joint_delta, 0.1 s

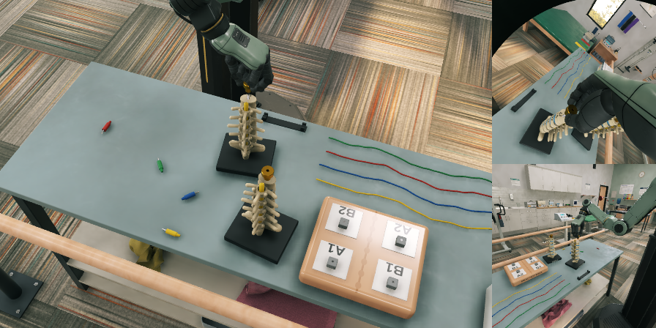R joints 73 24 92 41 -115 -79, 335 -431 287, -1 0 -100, 91 42 -1, 18, tips 20 37 148, 31 76 150, 8 74 149, -13 52 68. Torso joints 825. Base. Camera 867 -1078 1097, -38 46 -81, 77 64 1

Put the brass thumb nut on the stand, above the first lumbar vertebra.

R501499493505506497485t502513496i499492498m500495498r500499500 B500500500
